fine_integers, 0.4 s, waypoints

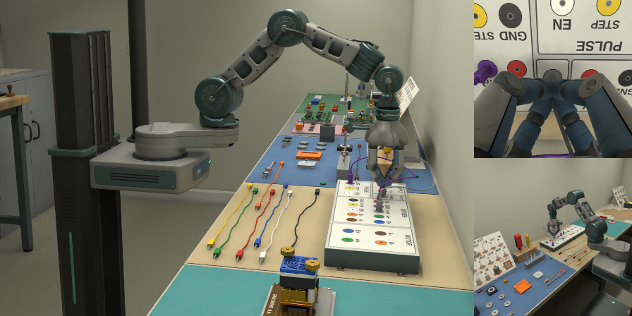R 669 6 89, 1 -1 -100, 70 71 0, 2, tips 0 -10 156, 8 0 157, 0 11 157, -11 0 157. Base. Camera 617 -1551 525, -21 95 -24, 98 22 1
66909,611,8880,11840,28991,-28,154,0,-952,15645,809,0,15680,0,1103,15680,-1123,0,15733,0,0,0

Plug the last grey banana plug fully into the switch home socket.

66873,574,7064,11876,29017,-68,0,0,467,14837,-1521,0,14140,0,-1213,14173,1274,0,14125,-1,0,1
